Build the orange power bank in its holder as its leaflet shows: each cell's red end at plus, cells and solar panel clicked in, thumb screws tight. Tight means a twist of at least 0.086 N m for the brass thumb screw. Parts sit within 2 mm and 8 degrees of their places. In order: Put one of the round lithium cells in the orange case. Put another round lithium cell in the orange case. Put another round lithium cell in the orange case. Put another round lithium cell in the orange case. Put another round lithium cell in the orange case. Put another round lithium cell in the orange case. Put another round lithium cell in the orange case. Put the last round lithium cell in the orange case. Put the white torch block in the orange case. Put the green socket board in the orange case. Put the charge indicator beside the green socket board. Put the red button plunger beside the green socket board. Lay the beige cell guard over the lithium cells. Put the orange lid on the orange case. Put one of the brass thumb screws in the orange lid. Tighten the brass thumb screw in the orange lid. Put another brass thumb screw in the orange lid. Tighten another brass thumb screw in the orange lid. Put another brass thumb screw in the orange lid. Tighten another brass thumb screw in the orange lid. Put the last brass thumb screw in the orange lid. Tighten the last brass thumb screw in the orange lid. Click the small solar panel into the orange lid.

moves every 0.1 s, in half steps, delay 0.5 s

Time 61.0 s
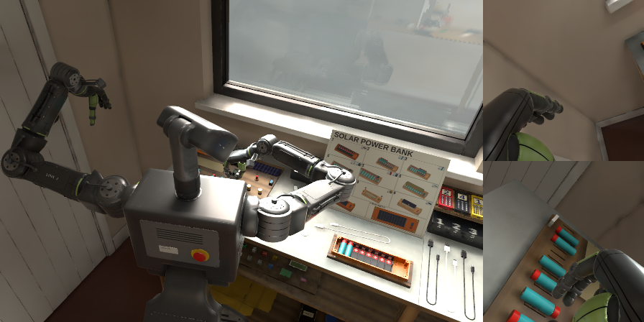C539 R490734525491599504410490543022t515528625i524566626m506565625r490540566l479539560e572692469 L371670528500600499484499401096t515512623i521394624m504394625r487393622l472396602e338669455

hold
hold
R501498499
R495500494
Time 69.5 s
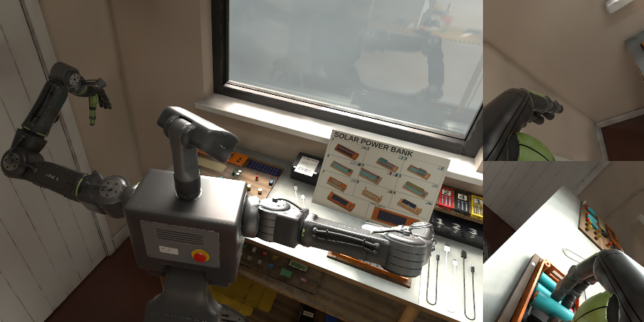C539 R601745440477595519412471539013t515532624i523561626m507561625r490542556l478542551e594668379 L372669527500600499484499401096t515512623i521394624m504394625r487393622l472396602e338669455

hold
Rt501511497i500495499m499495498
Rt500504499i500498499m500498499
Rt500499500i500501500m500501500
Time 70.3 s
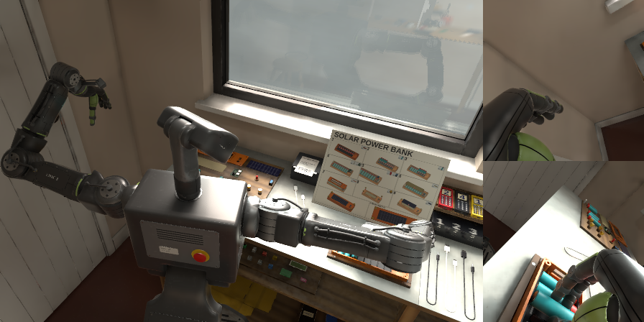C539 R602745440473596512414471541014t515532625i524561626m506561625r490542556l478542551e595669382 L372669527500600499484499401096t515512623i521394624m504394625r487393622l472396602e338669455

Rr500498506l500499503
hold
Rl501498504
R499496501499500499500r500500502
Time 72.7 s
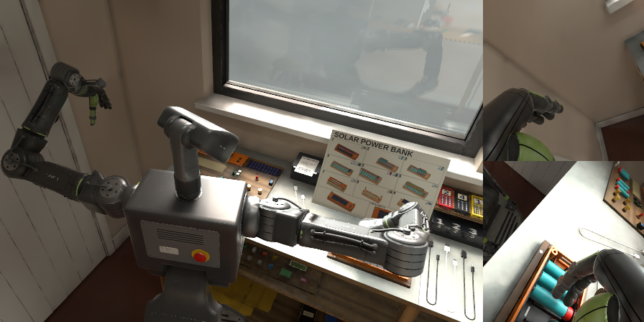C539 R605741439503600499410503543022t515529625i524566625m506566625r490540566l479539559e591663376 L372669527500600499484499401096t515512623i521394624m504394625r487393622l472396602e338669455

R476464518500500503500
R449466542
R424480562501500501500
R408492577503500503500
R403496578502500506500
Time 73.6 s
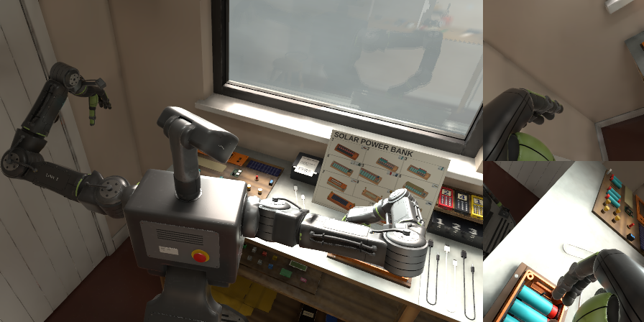C539 R592734449501600499410502543022t515529625i523565625m507566625r490540566l479539559e592663378 L372669527500600499484499401096t515512623i521394624m504394625r487393622l472396602e338669455

R402498579502500506500
R402498579504500504500
R402498579504500504500
R402498579e499548608
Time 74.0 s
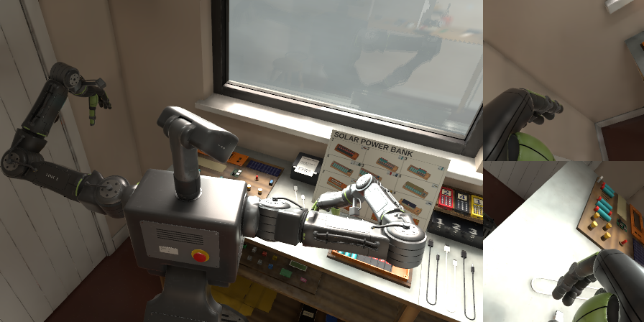C539 R570734466499600500410499544022t515529625i523565625m507566625r490540566l479539559e597669390 L372669527500600499484499401096t515512623i521394624m504394625r487393622l472396602e338669455

R402498579503500503500e487544615
R402496579504500504500
R402498579502502506500
R402498579
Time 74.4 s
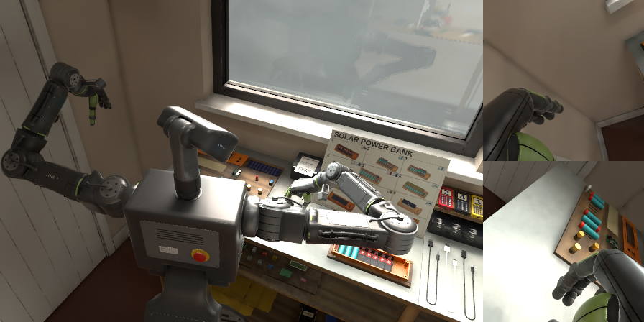C539 R548734484496600502410496543022t515529625i523565625m507566625r490540566l479539559e600681410 L372669527500600499484499401096t515512623i521394624m504394625r487393622l472396602e338669455

R403498578503500503500
R406498575504500504500
R412504570504500504500e441514587
R423510563
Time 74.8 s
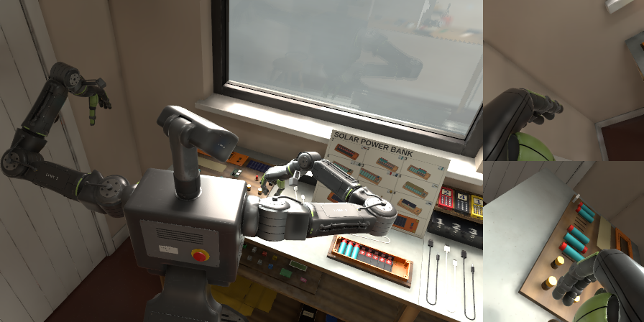C539 R526734501493600503410492543022t515529625i523565625m507566625r490540566l479539559e595691435 L372669527500600499484499401096t515512623i521394624m504394625r487393622l472396602e338669455

R445518546503502503500
R469524525
R490518509
hold
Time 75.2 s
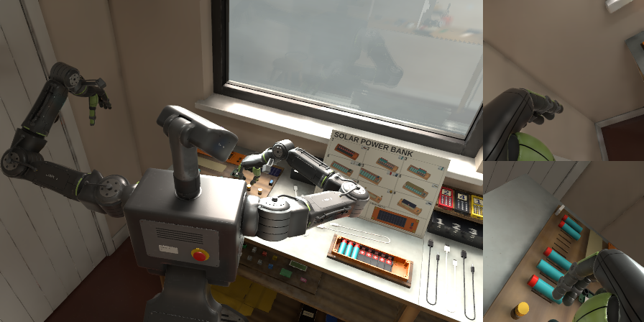C539 R504734518491599504410490543022t515529625i523565625m507566625r490540566l479539559e582696457 L371670528500600499484499401096t515512623i521394624m504394625r487393622l472396602e338669455

hold
hold
hold
hold
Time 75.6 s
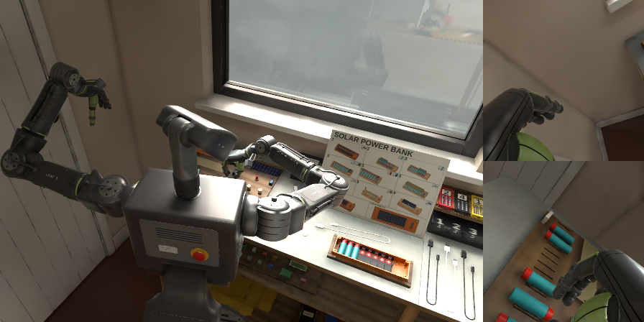C539 R493738527489599505411488544022t515529625i523565625m507566625r490540566l479539559e574699465 L371670528500600499484499401096t515512623i521394624m504394625r487393622l472396602e338669455

R503498497
R504498496
hold
hold
hold
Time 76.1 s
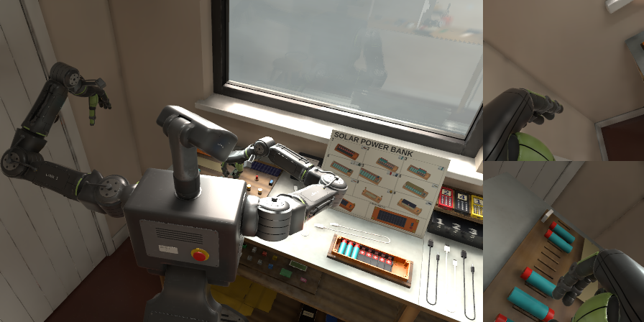C539 R493739527489599506411488544022t515529625i523565625m507566625r490540566l479539559e575699465 L371670528500600499484499401096t515512623i521394624m504394625r487393622l472396602e338669455

R489506491
R478516482
R477524480500498500500
R484528488
R492526494
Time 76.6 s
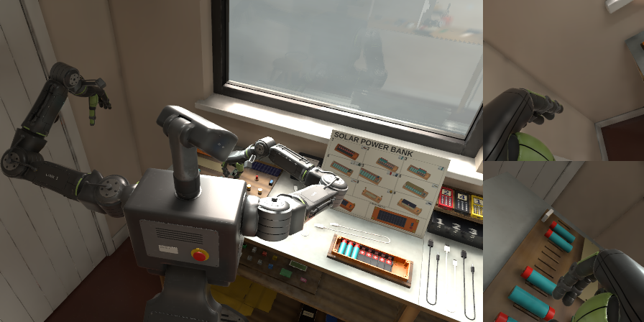C539 R493739527489599506411488544022t515529625i523565625m507566625r490540566l479539559e575699464 L371670527500600499484499401096t515512623i521394624m504394625r487393622l472396602e338669455

R499522496
R500512497
R501504499
hold
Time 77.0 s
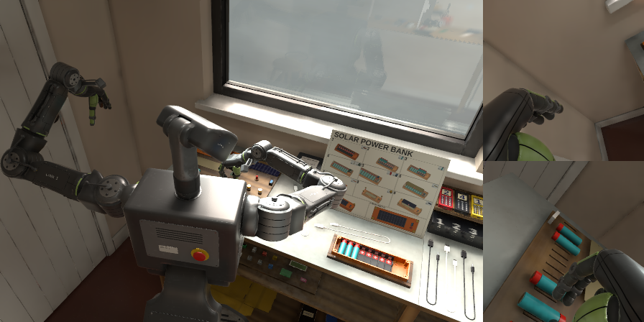C539 R489743524489599505411488543022t515529625i523565625m507566625r490540566l479539559e573701464 L371670527500600499484499401096t515512623i521394624m504394625r487393622l472396602e338669455

hold
Rt500506500i500496500m500495500
hold
Ri500496500m500495500
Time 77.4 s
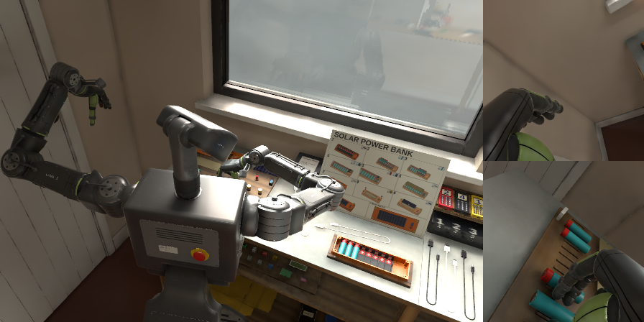C539 R488747524489599505410488543022t515529625i523565625m507566625r490540566l479539559e573703464 L371670528500600499484499401096t515512623i521394624m504394625r487393622l472396602e338669455

Rt500502499i501500500m500499499
Rt500506498i500498499m499497498r500500499
Rt501511497i499496499m499495498r500500497l500500498
Rt501514495i499494498m499493497l501500497
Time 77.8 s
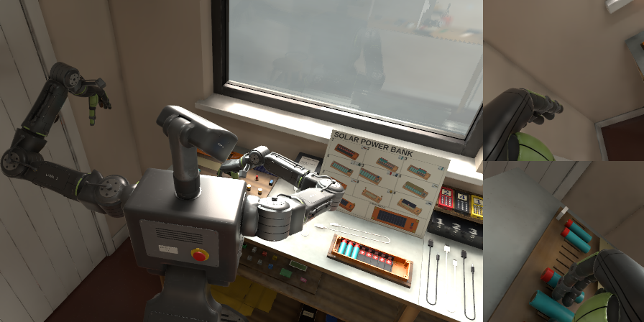C539 R489747524489599505410488543016t515532625i523562625m507562626r490540566l479539559e573703464 L371670528500600499484499401096t515512623i521394624m504394625r487393622l472396602e338669455

Rt501514496r500500497
Rr500500497l501501497
Rr500500497
Rm500494498r500500497l500500498
R500494497r500500497l500500498
R502478496
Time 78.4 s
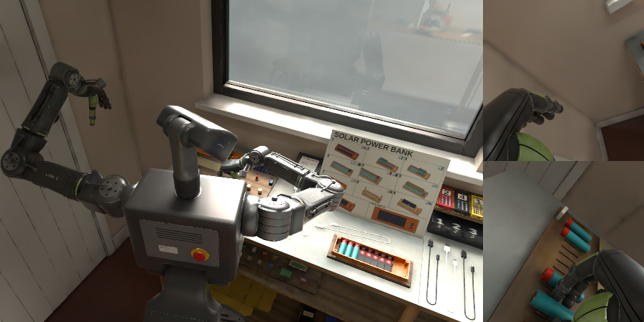C539 R489747524489599505410488543013t515533624i524561625m506562625r490540563l479539557e573703464 L371670527500600499484499401096t515512623i521394624m504394625r487393622l472396602e338669455

R507458493r500501497l500501498
R522440483
R540434470501500501500
R570456449503500503500i499494498r499501499l500501499e560472438
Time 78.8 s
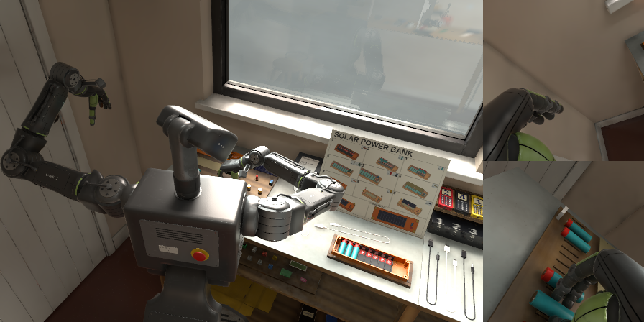C539 R489747524489599505410488543013t515533624i524561625m506561625r490540560l479540555e573703464 L371670528500600499484499401096t515512623i521394624m504394625r487393622l472396602e338669455

R592484432503500503500e574480405
R604498421503500503500e572482385
R604500421504498502500r500502499e561478379
R602500422503498503500e551466374
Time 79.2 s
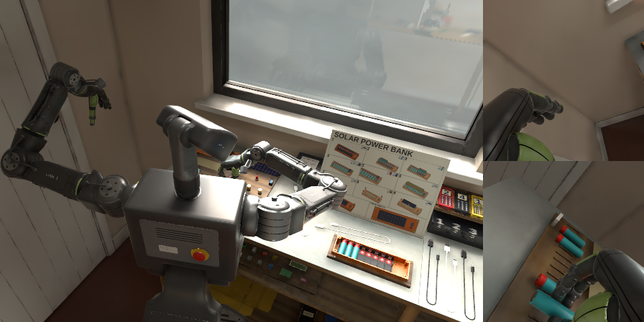C539 R492738521489599506411488543013t515534624i524562625m506562625r491541557l479540552e578698461 L371670528500600499484499401096t515512623i521394624m504394625r487393622l472396602e338669455

R604500421503500503500
R604500424503500503500
R604502424503500503500
R605502423503500503500
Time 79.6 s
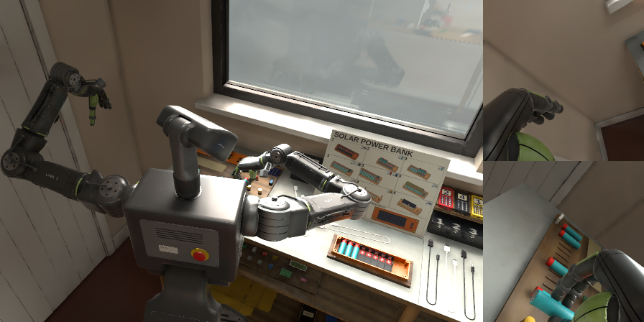C539 R511734507487599509411484543013t515534624i524561625m506562625r490542556l478541551e593693438 L372669527500600499484499401096t515512623i521394624m504394625r487393622l472396602e338669455

R604502424
R604502424503498500500
R604502424504498502500e478446424
R607500424503500503500e474458429
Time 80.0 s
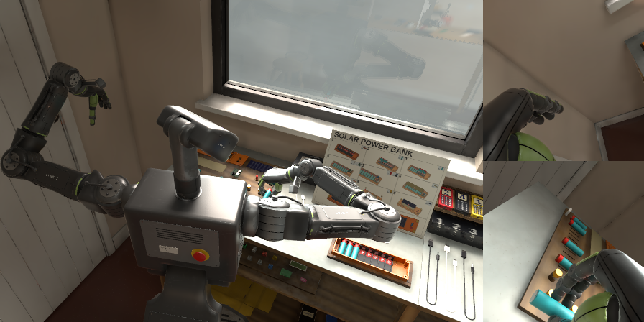C539 R534734491484598511411481542013t515534624i524561625m506562625r490543556l478541551e600682410 L371669527500600499484499401096t515512623i521394624m504394625r487393622l472396602e338669455

R605500425503500503500
R605504423
R604502424501498501500
R604502424503498503500
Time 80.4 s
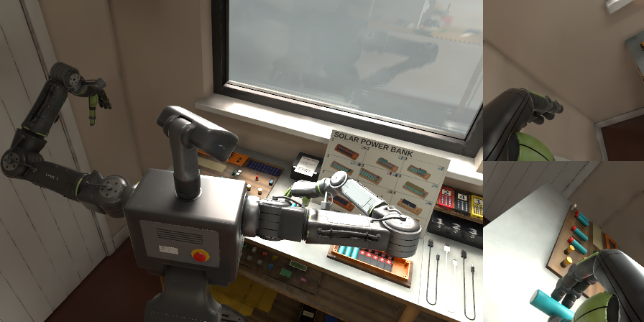C539 R556734474483598514411479541013t515534624i524561625m506562625r490543556l478541551e597667389 L372669527500600499484499401096t515512623i521394624m504394625r487393622l472396602e338669454

R604504424503500503500
R596512431e500514494
R583520440501500501500e507528502
R559528458
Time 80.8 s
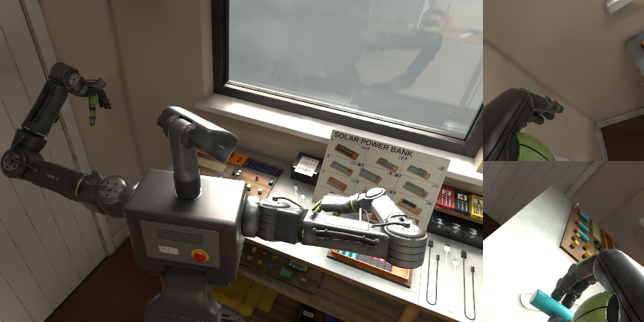C539 R579734458480597517412475540013t515534624i524561625m506562625r490543556l478541551e593662379 L372669527500600499484499401096t515512623i521394624m504394625r487393622l472396602e338669455

R537530475
R516520491497498500500
R504506499
hold
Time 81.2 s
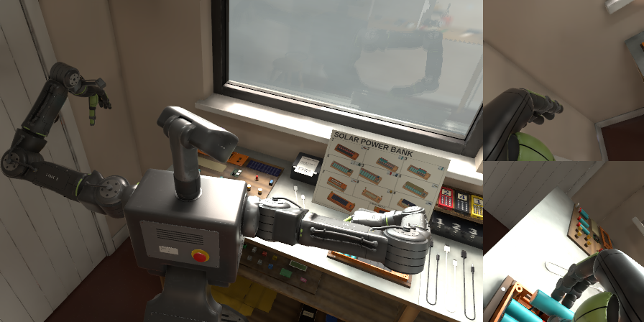C539 R600735442478596520413472540013t515534624i524561625m506562625r490543556l478541551e592664377 L372669527500600499484499401096t515512623i521394624m504394625r487393622l472396602e338669455

hold
hold
hold
R497500503
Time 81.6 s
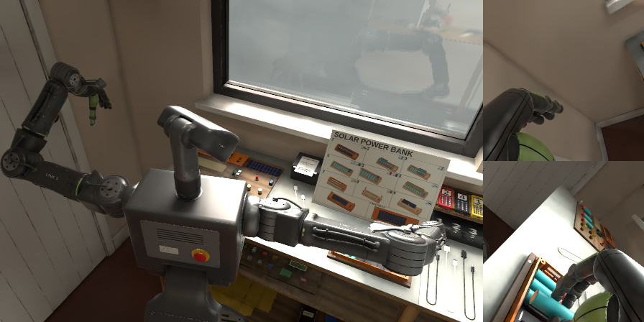C539 R607740438477595520413471539013t515534624i524561625m506562625r490543556l478541551e593667379 L372669527500600499484499401096t515512623i521394624m504394625r487393622l472396602e338669454

R496500504
hold
hold
hold
R501504501
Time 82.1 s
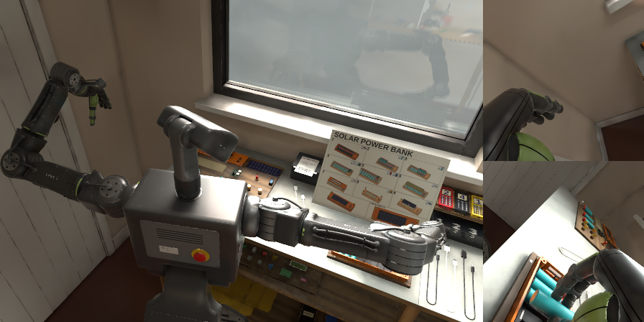C539 R607740438477595520413471539013t515534624i524561625m506562625r490543556l478541551e593667379 L372669527500600499484499401096t515512623i521394624m504394625r487393622l472396602e338669454

R501510501501498499500
R501514501
R501514501
R500510500
R499506499
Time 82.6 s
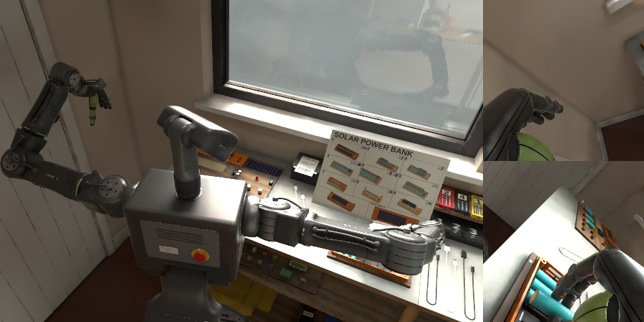C539 R606740438477595519413471539013t515534624i524561625m506562625r490543556l478541551e594667379 L372669527500600499484499401096t515512623i521394624m504394625r487393622l472396602e338669454

R497504500
R499504501
R500504503491500505500
R502504506484500509500
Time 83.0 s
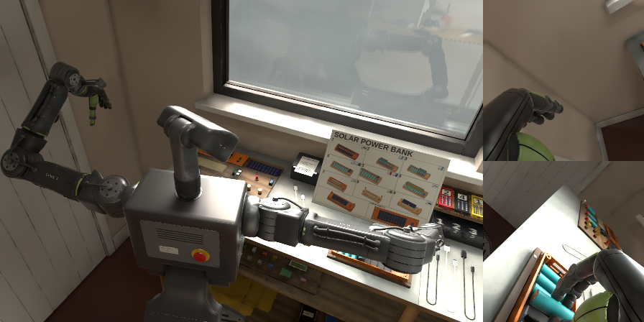C539 R607744438477595520412471538013t515534624i524561625m506562625r490543556l478541551e594668381 L372669527500600499484499401096t515512623i521394624m504394625r487393622l472396602e338669454

R501502507488500505500
R500500503
hold
hold
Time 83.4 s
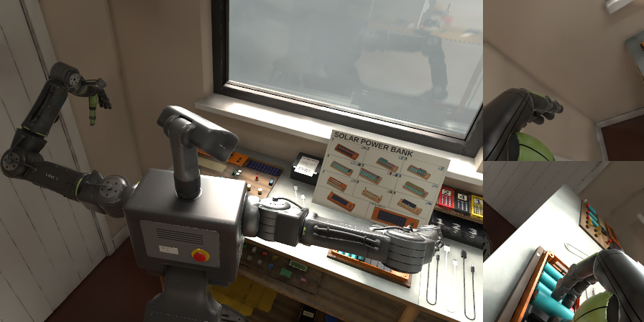C539 R607745438476596518413471539013t515534624i524561625m506562625r490543556l478541551e595668382 L372669527500600499484499401096t515512623i521394624m504394625r487393622l472396602e338669455

Rt501509497i499495499m500495498
Rt500503499i500498499m500498499
Rt500499500i500501500m500501500
Rt500497500i500504500m500504500
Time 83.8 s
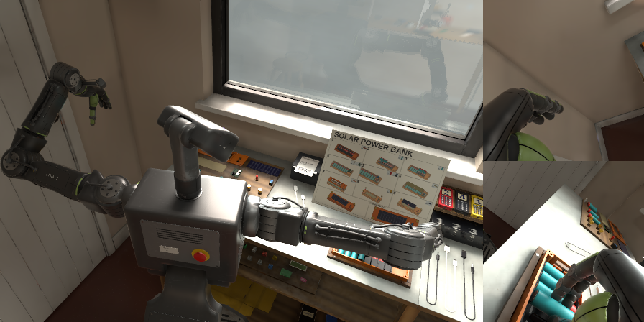C539 R607745438474596513413471540013t515534624i524561625m506562625r490543556l478541551e596669384 L372669527500600499484499401096t515512623i521394624m504394625r487393622l472396602e338669455

Rt500497500
Ri500502500
Rt500498500r500499502l500499502
Rr500498506l500499503
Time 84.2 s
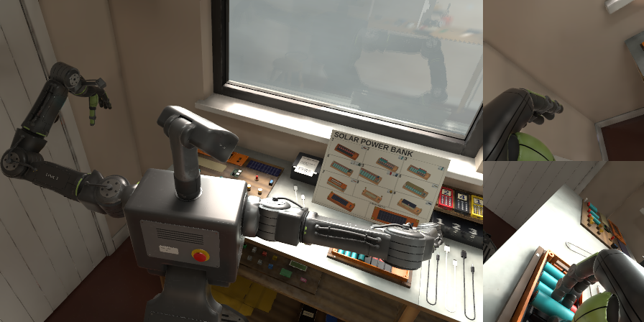C539 R607745438474596513413471540015t515532625i524562625m506562625r490543556l478541551e596669384 L372669527500600499484499401096t515512623i521394624m504394625r487393622l472396602e338669454

R499496501499500499500r500499504
R497482503494500490500r500497504l501499505
R499468501487502479500r500498504
R504470496487502474500l501499504
R510484494487500474500l500500502
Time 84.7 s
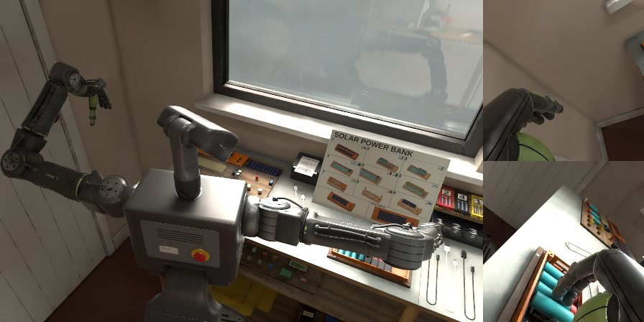C539 R607745438474596513413471540021t515529624i524565625m507565625r490543557l478541552e596669384 L372669527500600499484499401096t515512623i521394624m504394625r487393622l472396602e338669454

R509496495487500477500r500500502
R506504498490502480500l500500501
R504514499494502487500r500501501
R500520500r500501501
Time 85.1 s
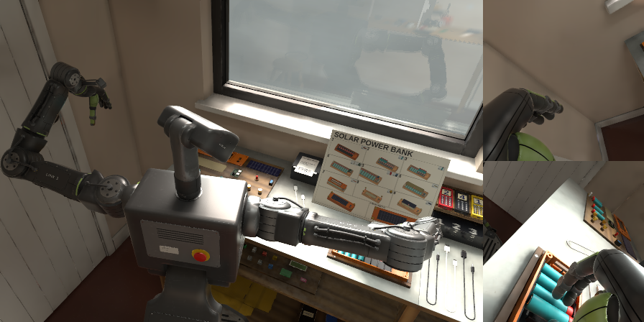C539 R607741438484599507411483542021t515529624i524565625m507566625r490539563l479539557e593665379 L372669527500600499484499401096t515512623i521394624m504394625r487393622l472396602e338669455

R499522501
R500524500i500501501
hold
R504510499
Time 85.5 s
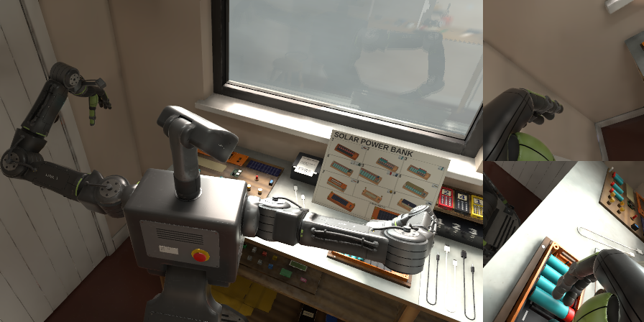C539 R610741436501600499410502544021t515529624i524565625m507566625r490539565l479539559e592663377 L372669527500600499484499401096t515512623i521394624m504394625r487393622l472396602e338669455

R504490499i500503501
R503472500m500502501
R501472501
Ri500499500
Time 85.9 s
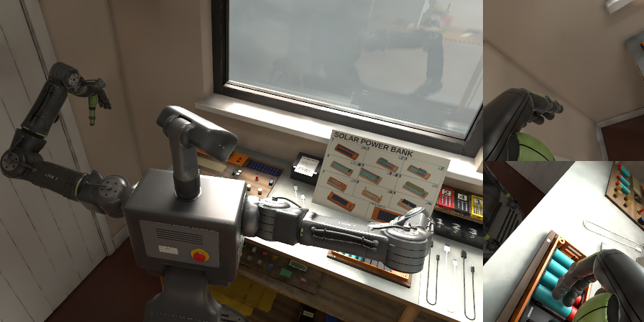C539 R609744436502600499410502544020t515529624i524563624m506564624r490540566l479539560e593663378 L371669527500600499484499401096t515512623i521394624m504394625r487393622l472396602e338669454

R497496500i500499500
hold
R497496503m500499500
R488478511
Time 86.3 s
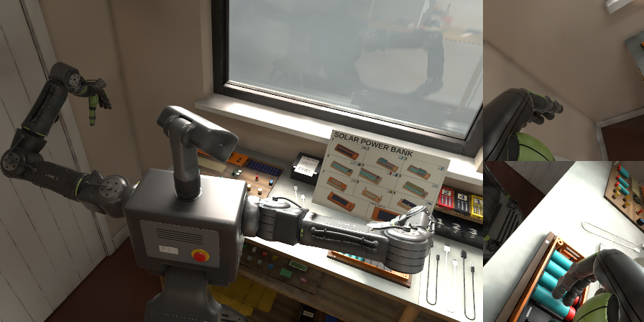C539 R610741436502600499410502544022t515529624i524566626m506566625r490540566l479539560e592662377 L372669527500600499484499401096t515512623i521394624m504394625r487393622l472396602e338669455

R473462521
R444466542501500501500
R416482562
R399492573500500503500
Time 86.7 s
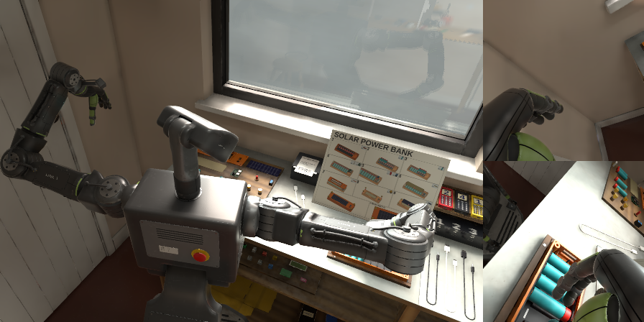C539 R610740436502600499410502544022t515529624i523565626m506566625r490540566l479539560e592662377 L372669527500600499484499401096t515512623i521394624m504394625r487393622l472396602e338669455

R392496577501500504500
R390498578
R390500578503500503500
R390498578504500504500
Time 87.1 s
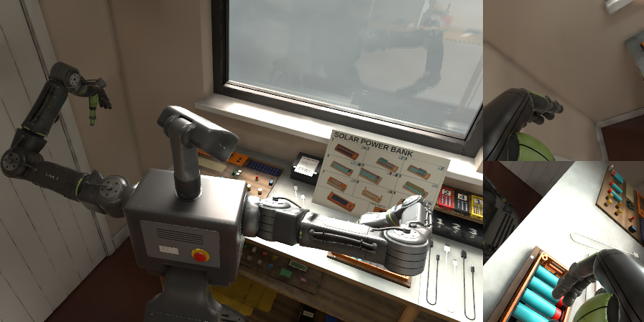C539 R601734443502600499410502544021t515529624i523565626m506565625r490540566l479539560e591661376 L372669527500600499484499401096t515512623i521394624m504394625r487393622l472396602e338669454

R392498577504500504500
R392498577502500506500
R390498578
R390498578503500503500
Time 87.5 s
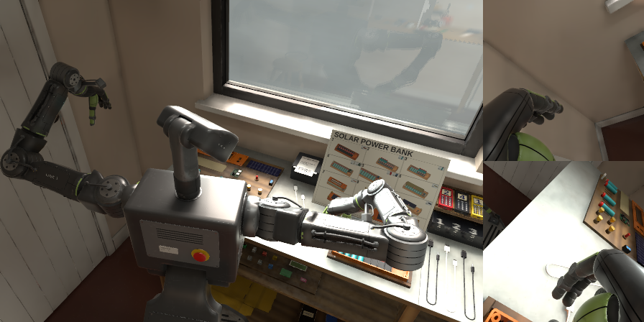C539 R577734459500600499410501544021t515529624i523565626m506565625r490540566l479539560e595665384 L372669527500600499484499401096t515512623i521394624m504394625r487393622l472396602e338669455

R390496578503500503500
R392496577503502503500
R392498577503502503500
R392498577503500503500
